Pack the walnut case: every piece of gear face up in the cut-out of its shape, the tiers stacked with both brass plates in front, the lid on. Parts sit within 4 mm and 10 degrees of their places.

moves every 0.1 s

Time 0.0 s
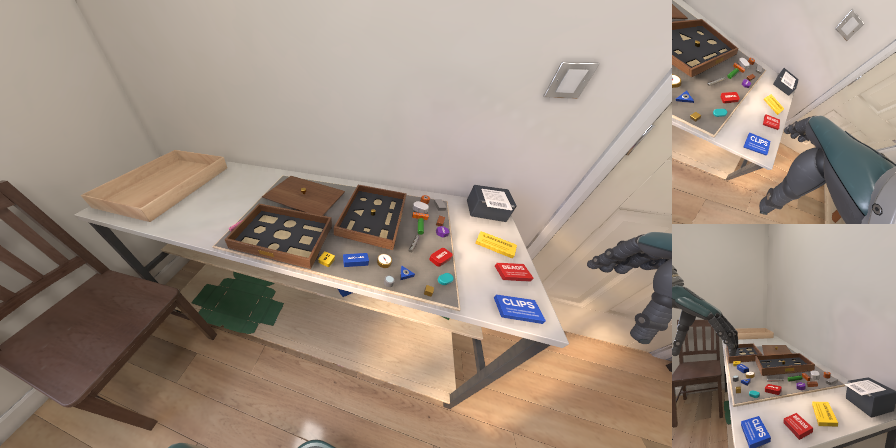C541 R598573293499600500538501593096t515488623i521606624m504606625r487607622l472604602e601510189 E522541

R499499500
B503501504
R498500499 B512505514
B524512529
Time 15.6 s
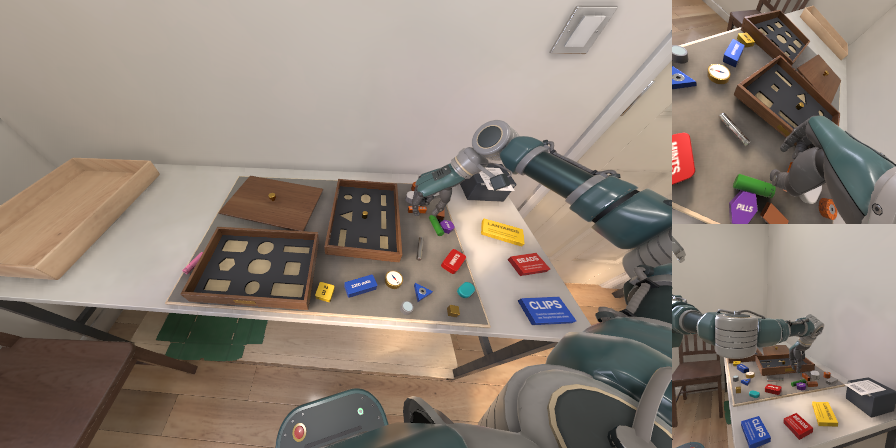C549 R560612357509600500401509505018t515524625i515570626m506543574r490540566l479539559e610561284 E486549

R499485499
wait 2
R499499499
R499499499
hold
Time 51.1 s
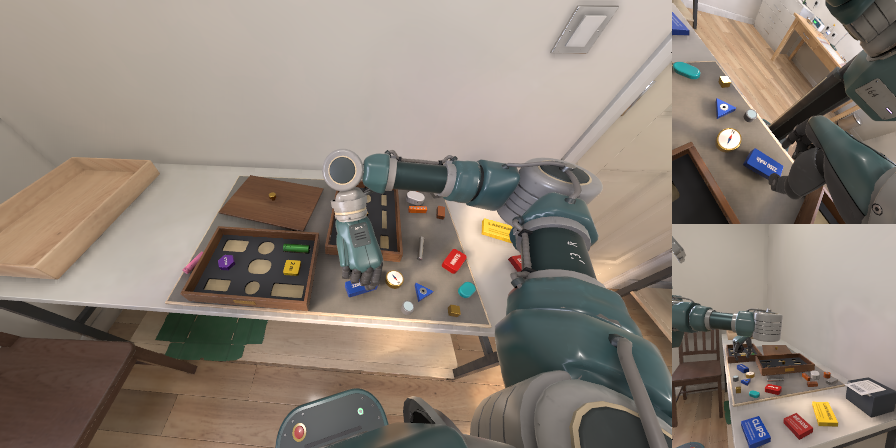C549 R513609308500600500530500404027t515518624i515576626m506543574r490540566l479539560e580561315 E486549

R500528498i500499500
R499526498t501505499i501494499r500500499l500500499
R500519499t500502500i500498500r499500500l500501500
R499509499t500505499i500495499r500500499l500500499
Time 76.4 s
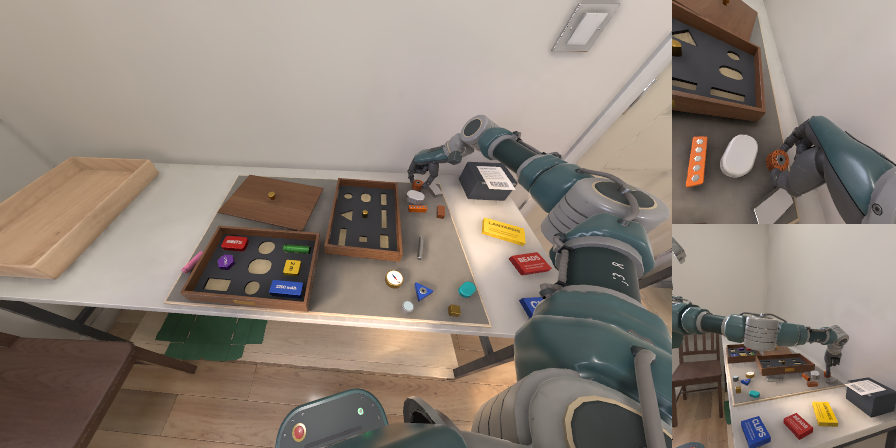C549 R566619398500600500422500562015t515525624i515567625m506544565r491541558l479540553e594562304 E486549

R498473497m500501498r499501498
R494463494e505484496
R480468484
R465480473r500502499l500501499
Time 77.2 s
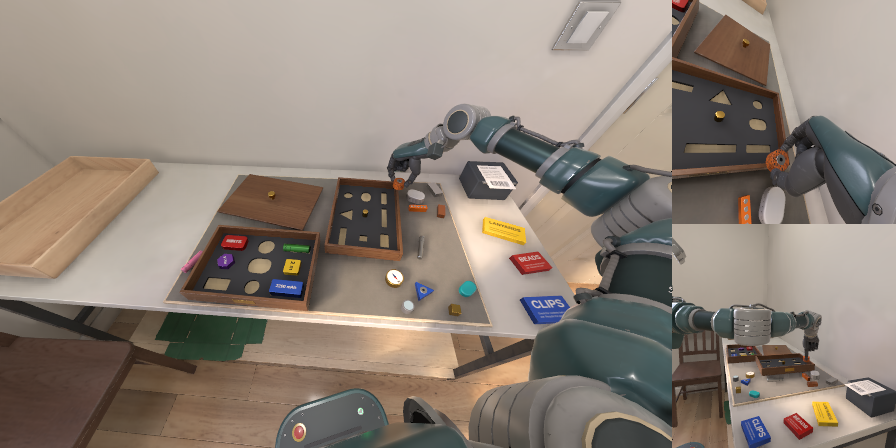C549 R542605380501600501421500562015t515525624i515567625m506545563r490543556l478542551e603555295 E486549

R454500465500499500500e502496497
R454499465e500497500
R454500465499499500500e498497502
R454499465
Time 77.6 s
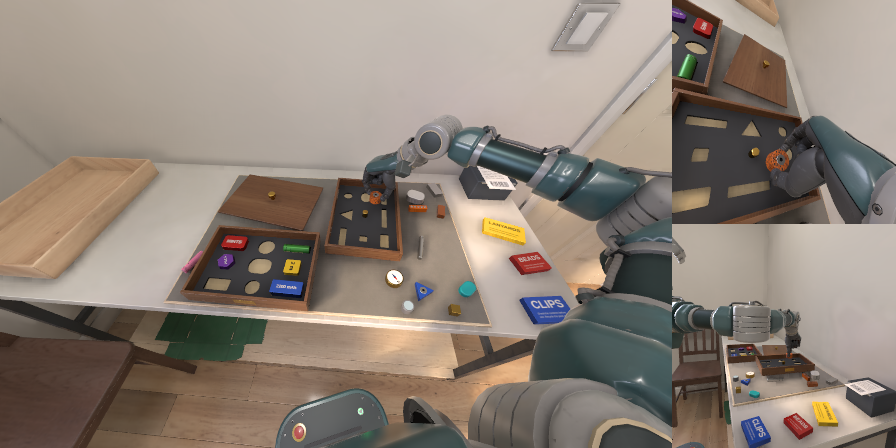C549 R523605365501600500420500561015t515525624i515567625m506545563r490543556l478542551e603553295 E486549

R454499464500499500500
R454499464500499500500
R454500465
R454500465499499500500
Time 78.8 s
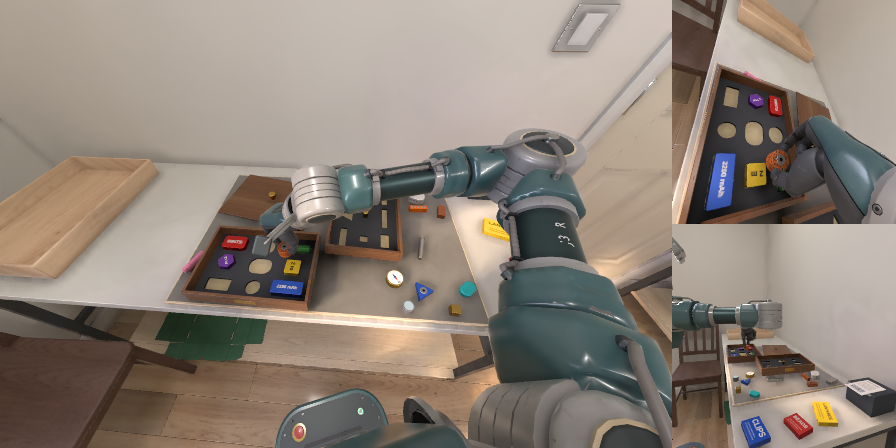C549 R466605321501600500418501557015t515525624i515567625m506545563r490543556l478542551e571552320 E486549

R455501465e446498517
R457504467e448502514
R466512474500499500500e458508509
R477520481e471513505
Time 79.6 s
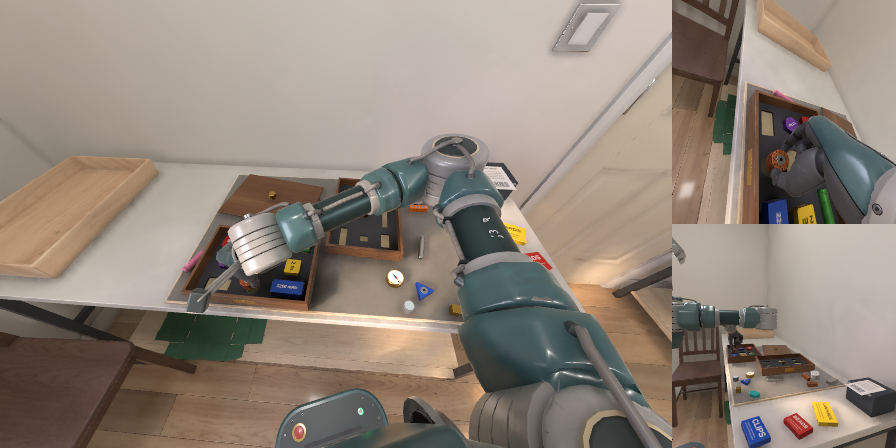C549 R448615307501600500418501557015t515525624i515567625m506545563r490543556l478542551e545557327 E486549

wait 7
R501501498
R502502497501501501500
R503503497
R502503497
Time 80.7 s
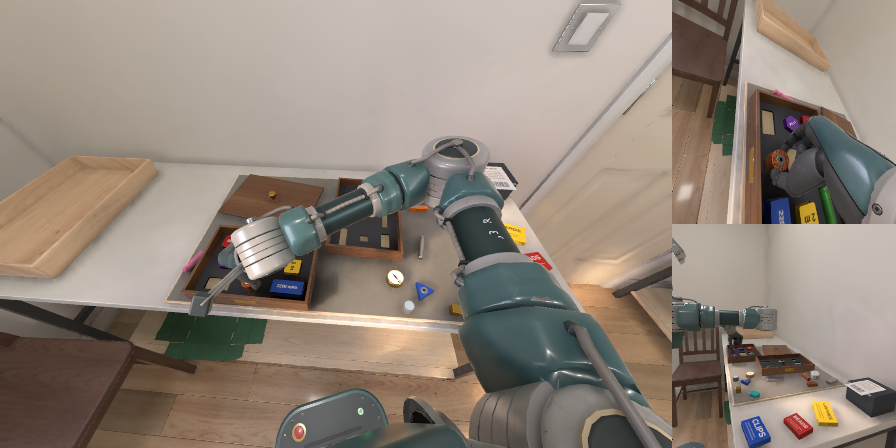C549 R449615307500600501418499557015t515525624i515567625m506545563r490543556l478542551e546558326 E486549

R501504498
R500505498
R499506499
R499506499t501513497i502487497
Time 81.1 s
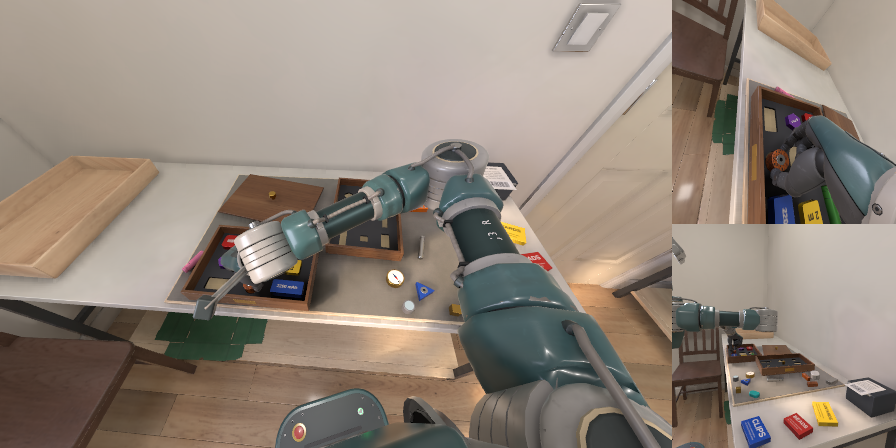C549 R450617307500600501418499557015t515525624i515567625m506545563r490543556l478542551e546559326 E486549

Rt500504499i500496499
Rt500499500i500501500
Rt500499500i500501500
Rt500498500i500502500
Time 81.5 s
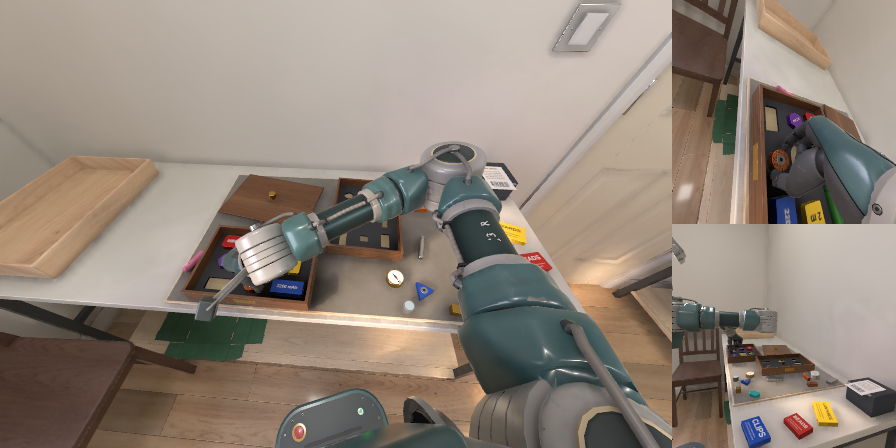C549 R450618307500600501418499557018t515524624i515569625m506545563r490543556l478542551e546560326 E486549

Rt500498500i500502500
Rt500495500i500505500m500500502r500499501l500499501
Rm500499506r500499502
Rm500498507r500498506l501498505
Ri500502500m500499507r500499504l501499503
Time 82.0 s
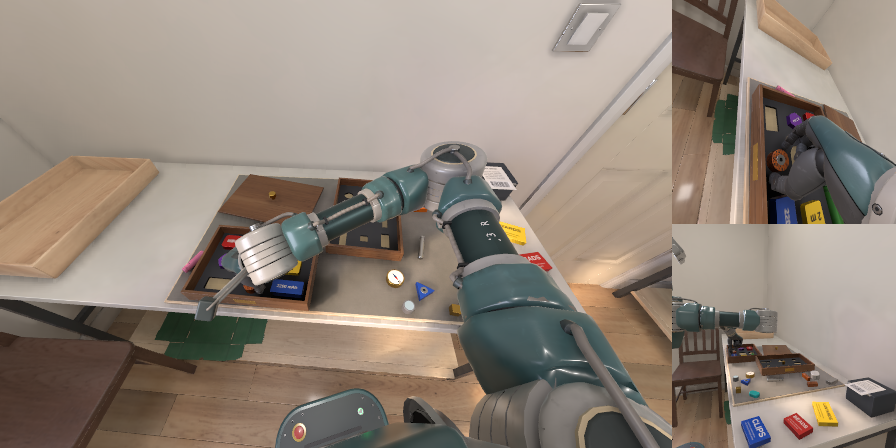C549 R450618307500600501418499557025t515519624i515574625m506543568r490542558l478541552e546560326 E486549

Rm500500505r500498507l501498506
Rm500501504r500499505
Rl500499504
Rr500500502
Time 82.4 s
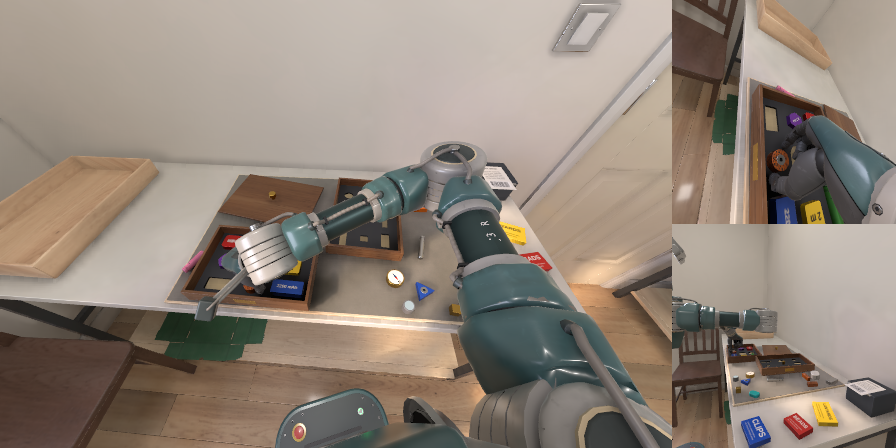C549 R450618307500600501418499557026t515518624i515575625m506544574r490540565l479539559e546560326 E486549

hold
hold
R499496499
R499490499
R500483499
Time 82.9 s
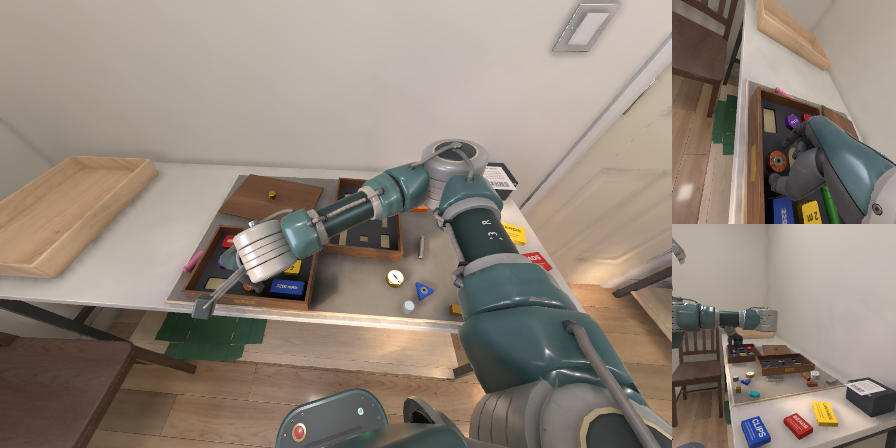C549 R450615307500600501418499557026t515518624i515575625m506544574r490540566l478539559e546559326 E486549

R502479500500501500500t500496500i500503500
R515480509500506500500t500494500i500506500
R529484519500511500500e532486495
R540492526500514500500
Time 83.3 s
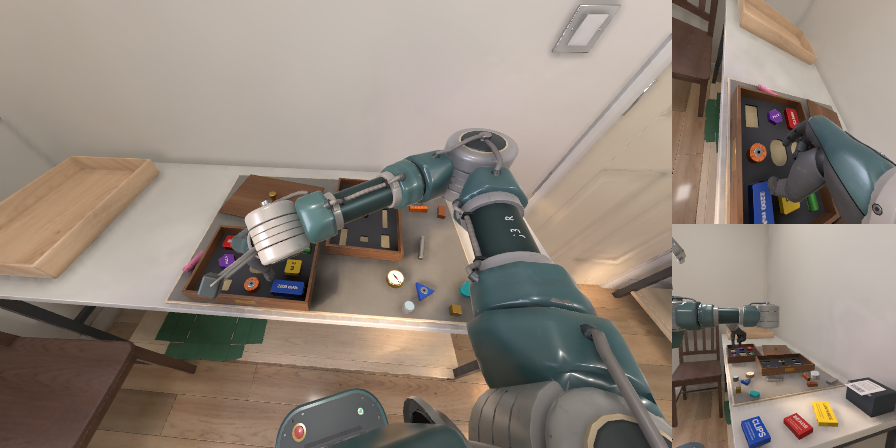C549 R458609312499600501425499566034t515513624i515581625m506544574r490540566l478539559e553554325 E486549

R543497528500516500500
R544500529499517500500
R543499530500516500500
R544499530500516500500e541498481
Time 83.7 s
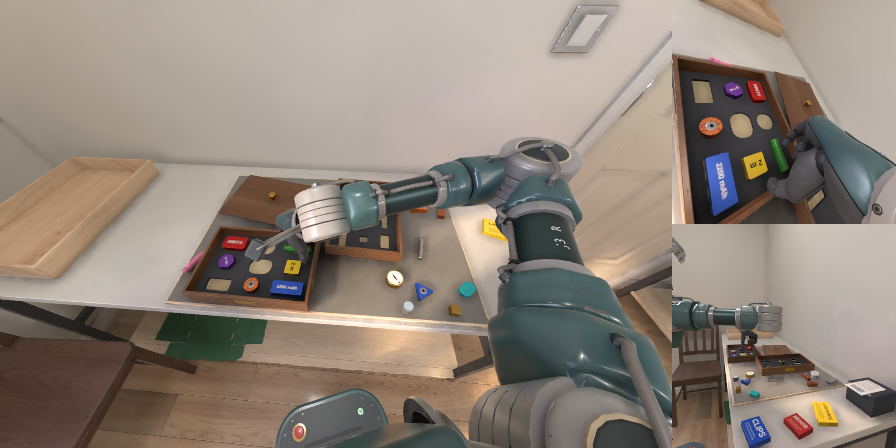C549 R474609324499600500440499580035t515513624i515581625m506544574r490540566l478539559e572554320 E486549

R544499530500516500500e538497479
R544498530500517500500e534498479
R544499529500517499500e533501479
R544498529501517499500e530500479
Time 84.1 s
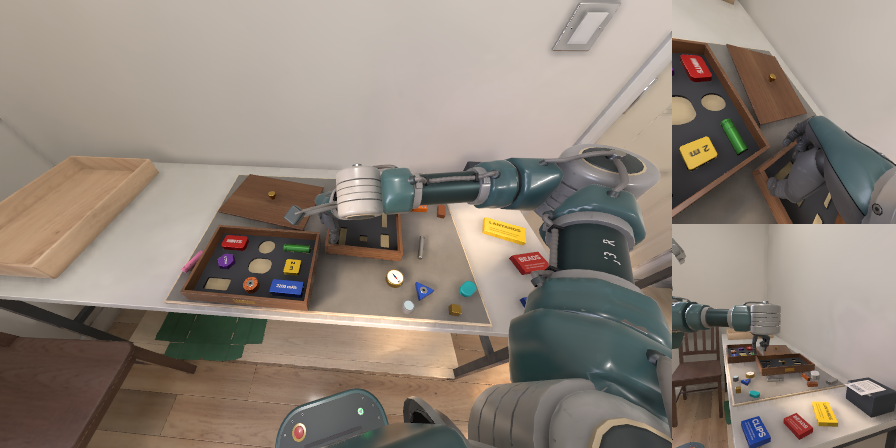C549 R495607338499600500464500593035t515513624i515581625m506544574r490540566l478539559e587552311 E486549

R544500529500516499500e527501479
R544498530500516500500e524499479
R544499530500516500500
R544499529501517500500
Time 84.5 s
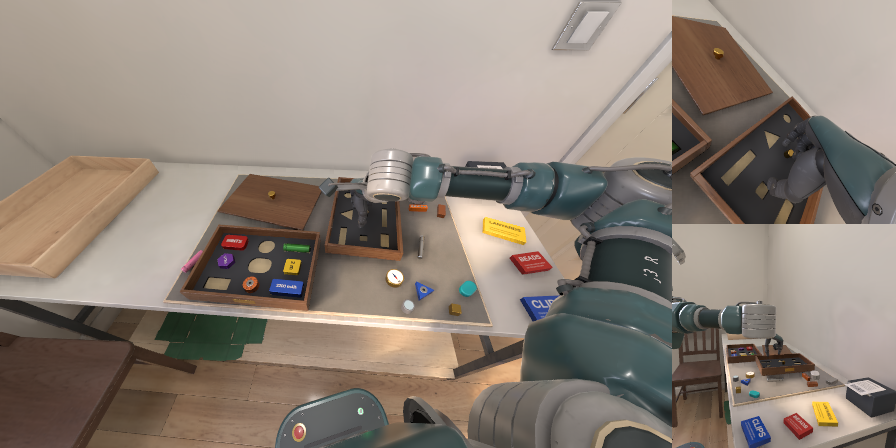C549 R514607351499600500487500599035t515513624i515581625m506544574r490540566l478539559e597552302 E486549

R543498529501517500500
R543498529500516500500
R544499529500516499500
R544499529500517499500e508498491
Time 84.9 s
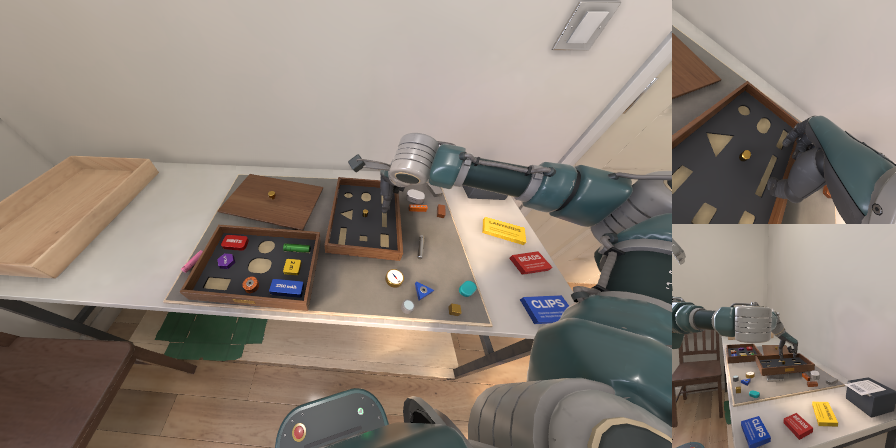C549 R533607364499600500511500599035t515513624i515581625m506544574r490540566l478539559e602554296 E486549

R544499530500517500500e505498494
R543498530500516500500e503498496
R543499528500516499500
R540498526501515499500
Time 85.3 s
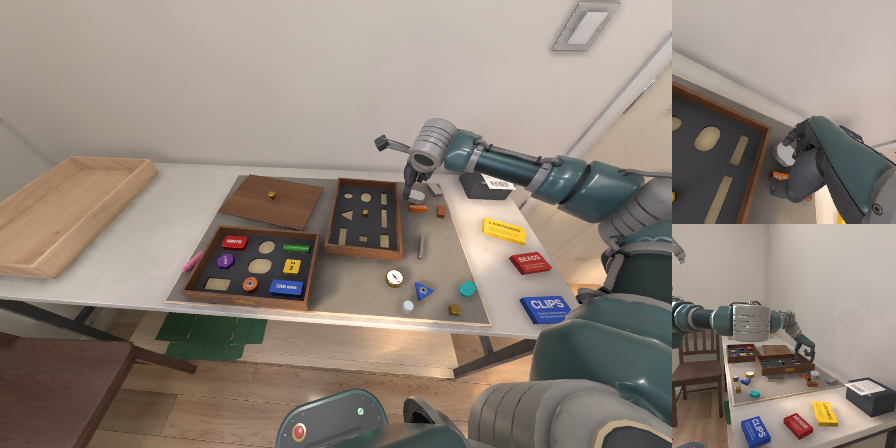C549 R549607376499600500532501595035t515513624i515581625m506544574r490540566l478539559e603553295 E486549

R535498523501513500500
R525498517501510500500
R515499510500506499500
R506499504500503499500
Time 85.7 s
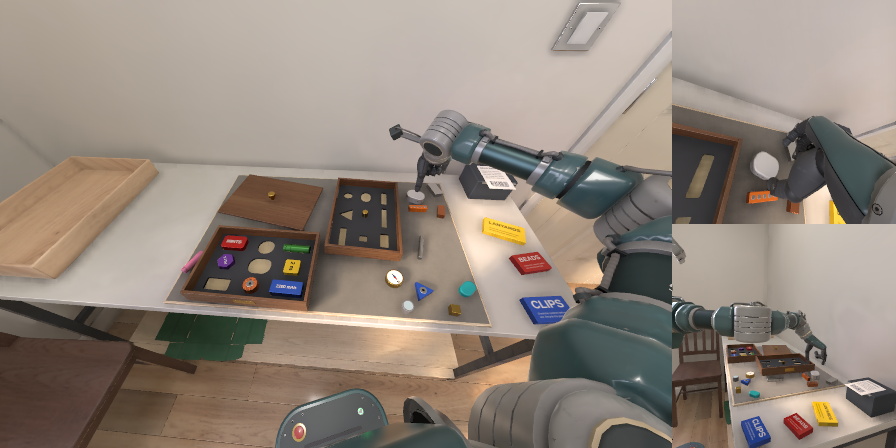C549 R561607384499600500546501589035t515513624i515581625m506544574r490540566l478539559e603554295 E486549

hold
hold
hold
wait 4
R500505499
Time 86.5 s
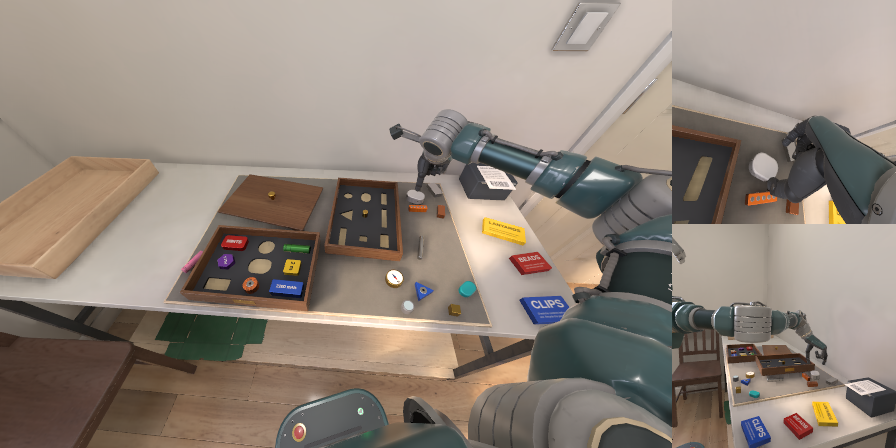C549 R561607384499600500546500589035t515513624i515581625m506544574r490540566l478539559e602554296 E486549

R500513499
R500523499
R500529499500500499500t500502500i500498500
R500526499t500505500i500495500e498503503
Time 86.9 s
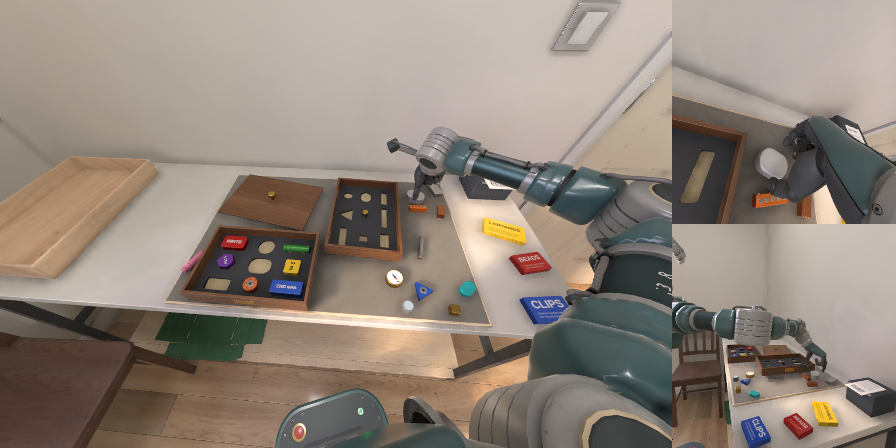C549 R561617384500600500546500589034t515513624i515580625m506544574r490540566l478539559e602556296 E486549

R500518499t500501500i500498500e498502502
R499507499
R499502498
hold
Rt500502500i500497500
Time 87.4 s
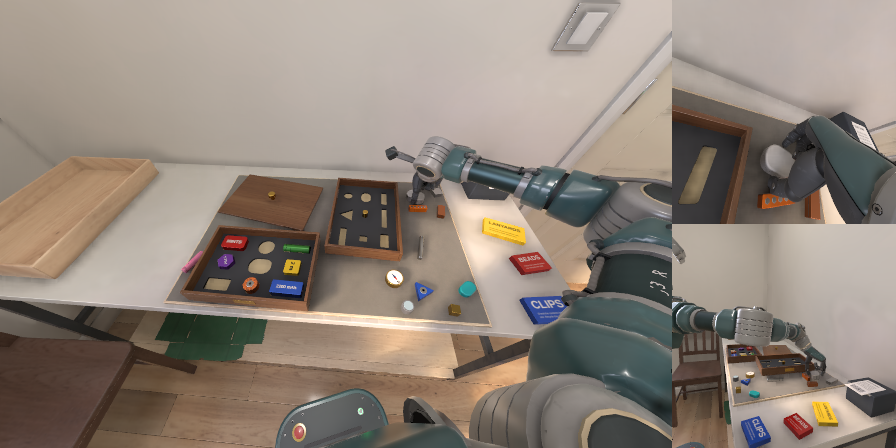C549 R561620384500600500546500589032t515514624i515579625m506544574r490540566l478539559e602557297 E486549

Rt500508500i500491500
Rt500501500i500498500
Rt501506500i501495499m500500499r500500499
Rt501511499i501490498m500500497r500500497l501501498
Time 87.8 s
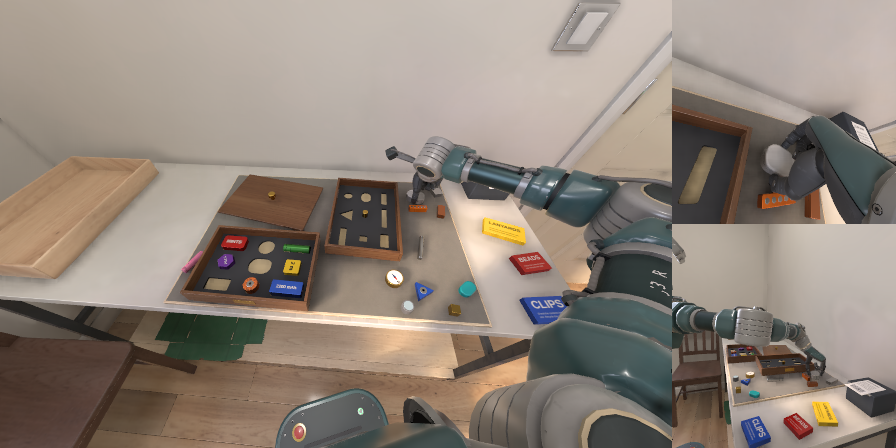C549 R561620384500600500546500589026t515518624i515574625m506544574r490540566l478539559e602557297 E486549

Rt502518497i502483496
Rm500500497r500500497l501501497
Rt501517497i502483497m500500497r500500497
Rm500500497l500500498
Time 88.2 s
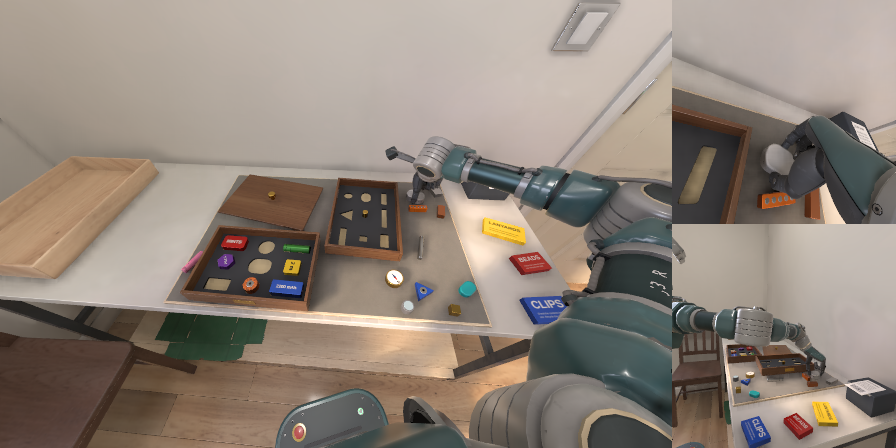C549 R561620384500600500546500589022t515521624i516572625m506544570r490540562l479540556e602557297 E486549

Rm500500497r500500497l500500498
Rm500500497l500500498
R500499499t501517496m500500497r500501497l500501498
R500494499
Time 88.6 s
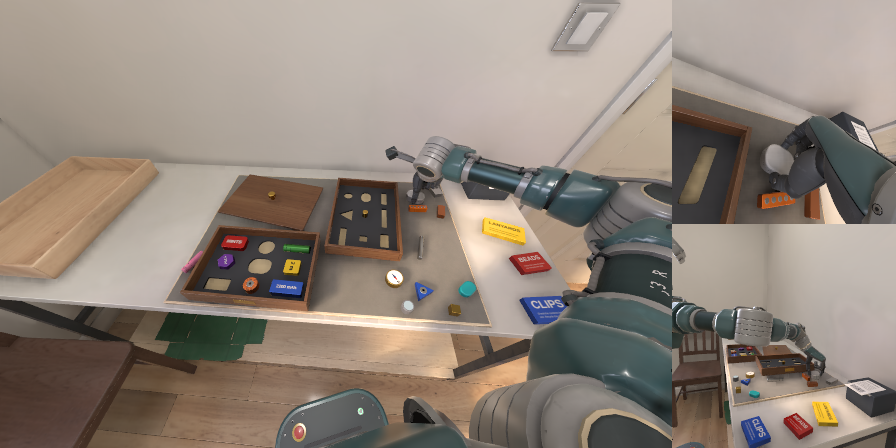C549 R561620384500600500546500589022t515520624i516572625m506544566r490540559l479540554e602557297 E486549

R499487499m500500497r500501498l500501498
R498475498
R495466496m500501498r499501498l500501498
R481468489500498500500
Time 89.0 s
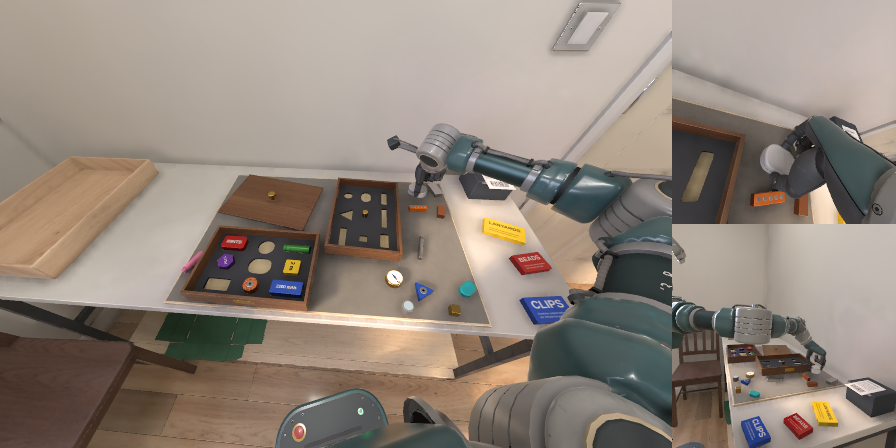C549 R561613384500600500546500589022t515521624i516572626m506544564r490541557l478541552e602555296 E486549

R466477481500497500500
R456489476500496500500e493496508
R453495474500495500500e492496509
R452499473499495500500e489497512
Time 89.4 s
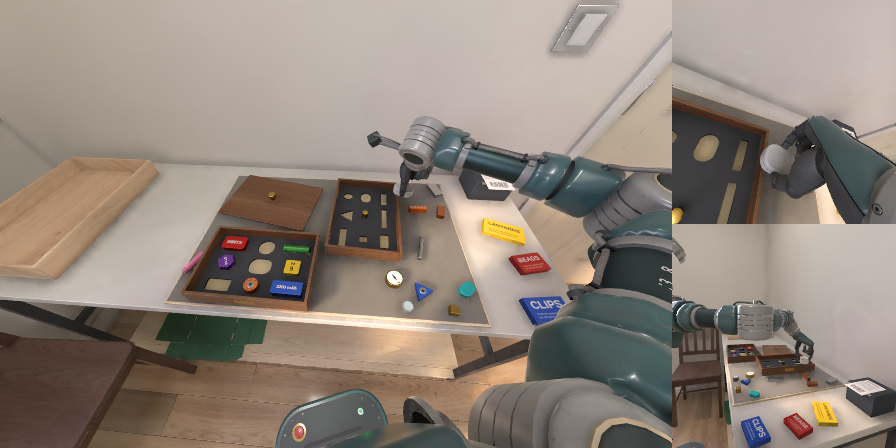C549 R545606375500600501541499591023t515521624i516572626m506545563r490542556l478542551e600553299 E486549

R452500473499495500500e487499514
R451500473500495500500e484499516
R451499472500495500500e480498518
R452499472500495500500
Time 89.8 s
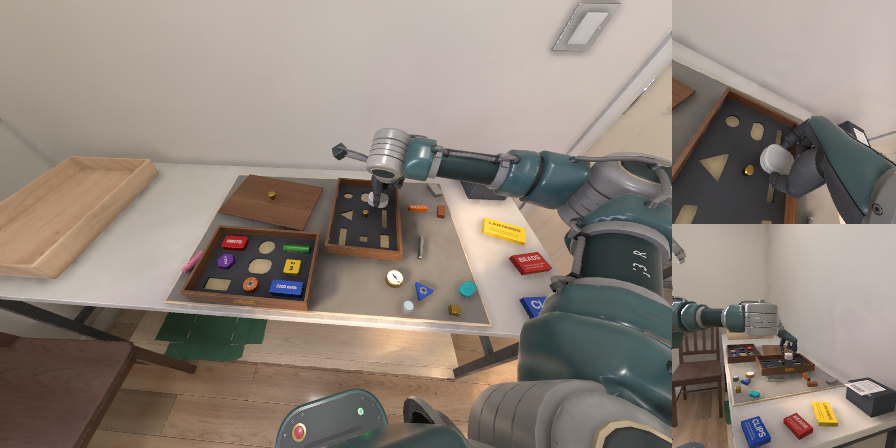C549 R527606365500600500535500594023t515521624i516572626m506545563r490542556l478542551e593552306 E486549

R452499473500495500500
R452500473499496500500
R452500473499496500500e468497521
R452499473500495500500
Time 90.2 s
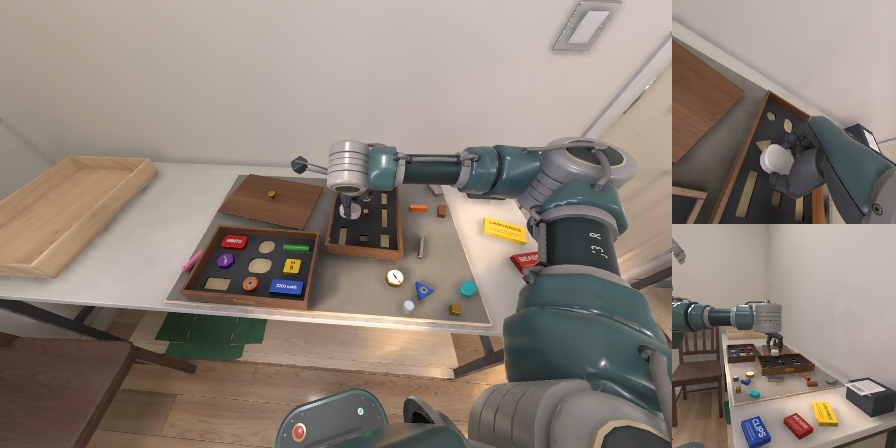C549 R505605352500600500529500596023t515521624i516572626m506545563r490542556l478542551e580551315 E486549

R452499473500495500500
R452499472500495500500
R452500472500495500500
R452500473500495500500e454500514
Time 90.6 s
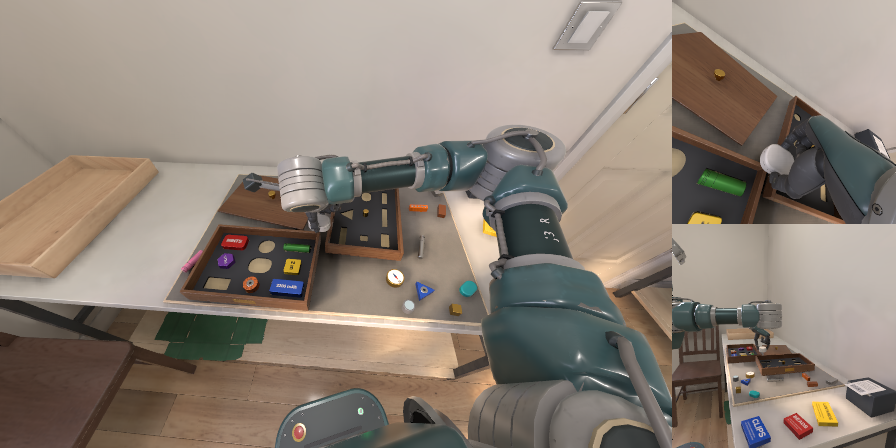C549 R488605342500600500522500598023t515521624i516572626m506545563r490542556l478542551e563551323 E486549

R452500473499495500500e453495511
R452499473500495500500e449485507
R452500472500495500500e449485504
R453500474500496501500e450482500
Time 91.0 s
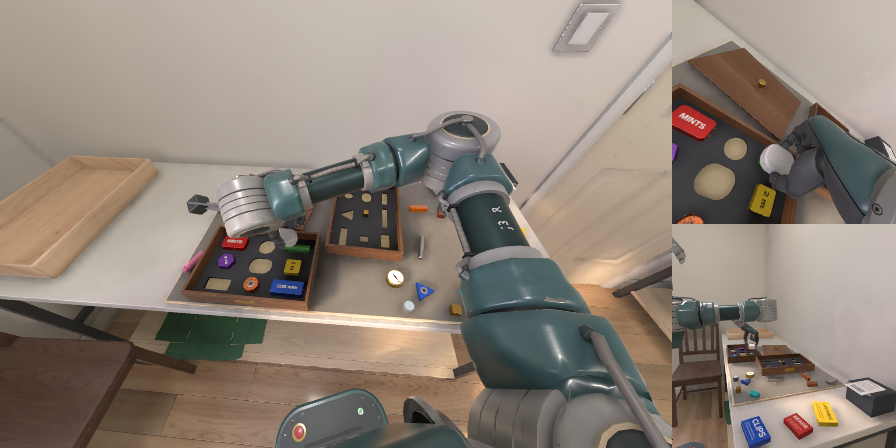C549 R468605331501600500515500599023t515521624i516572626m506545563r490542556l478542551e541547326 E486549

R457505475500496501500e452490497
R468514481500496500500e464501497
R479522487
R490521494
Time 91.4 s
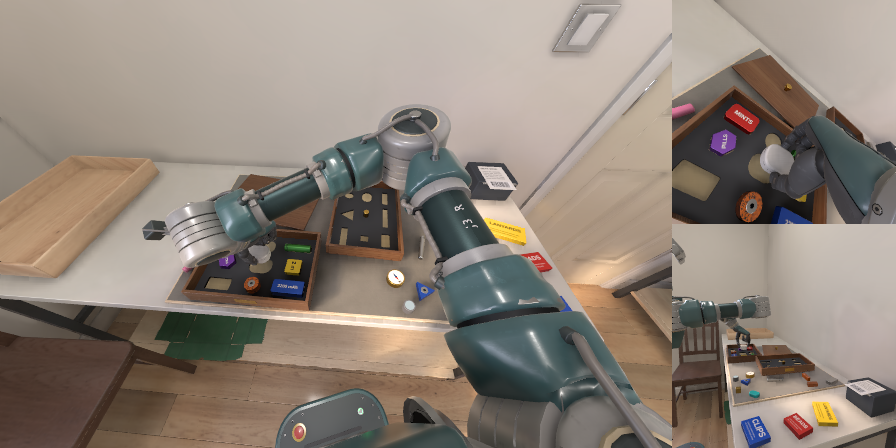C549 R452611322501600500510500600023t515521624i516572626m506545563r490542556l478542551e526547326 E486549

R496515497
R499508499
hold
R500500499
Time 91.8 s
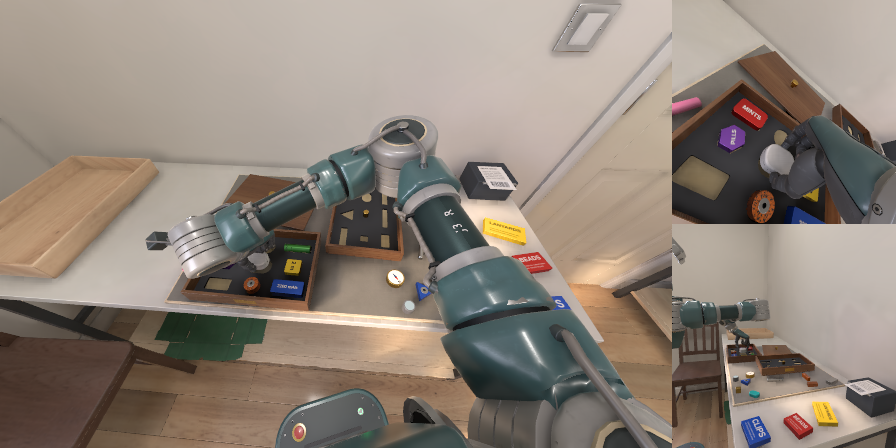C549 R450615321500600500509500600023t515521624i516572626m506545563r490542556l478542551e524549326 E486549

hold
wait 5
R501500498
R502502497501501500500
R502504497
